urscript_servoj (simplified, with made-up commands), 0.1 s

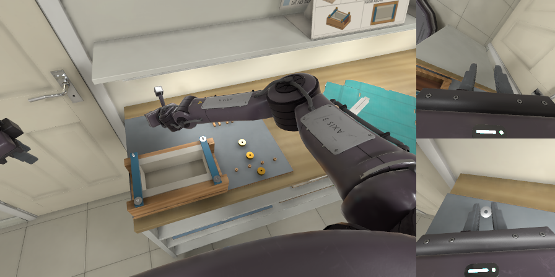R joints 76 11 -113 62 -10 -26 -68, 720 28 64, 76 29 -58, 33 -94 -4, 20. L joints 110 63 -111 96 -77 4 63, 528 360 200, 17 0 -99, 85 51 14, 32. Torso joints 815. Base. Head -16 54. Camera 128 -18 656, 56 -16 -81, -28 -96 0
right: servoj([1.3249, 0.2000, -1.9784, 1.0763, -0.1757, -0.4580, -1.1849])
right: rq_move(209)
left: servoj([1.9192, 1.0974, -1.9457, 1.6676, -1.3450, 0.0613, 1.0931])
left: rq_move(182)
set_torso([0.815])
set_base([0.000, 0.000, 0.0000])
set_head([-0.2801, 0.9388])

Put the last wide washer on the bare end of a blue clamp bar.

right: servoj([1.3606, 0.2588, -1.9841, 1.2933, -0.1696, -0.6156, -1.1521])
right: rq_move(212)
left: servoj([1.9156, 1.0988, -1.9476, 1.6663, -1.3401, 0.0595, 1.0909])
set_torso([0.817])
set_base([0.000, 0.000, 0.0001])
